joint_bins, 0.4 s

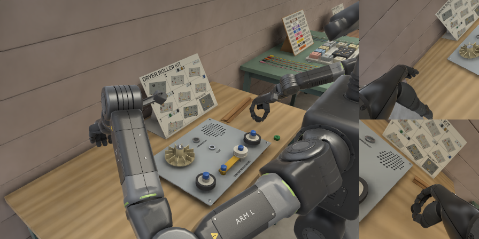R joints 84 87 -107 117 49 -40 49, 398 -400 61, 0 0 -100, 100 2 0, 21, tips 15 28 124, 24 65 125, 7 64 125, -10 42 56, -22 42 51. L joints 58 73 -28 108 81 -86 14, 437 378 305, 0 0 -100, -97 25 0, 96, tips 15 12 123, 21 -106 124, 4 -106 125, -13 -107 122, -28 -104 102. Torso joints 359. Base. Camera -80 734 774, 55 -65 -52, -76 -65 -1

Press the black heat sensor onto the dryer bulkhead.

141 77 119 126 113 104 168 18 128 128 128 128 128 128 128 128 128 128 128 128 128 128 128 128 128 128 128 128 128 128 255 128 128 128 128 128 128 128 128 128 128 128 128 128 128 128 128 128 128 128
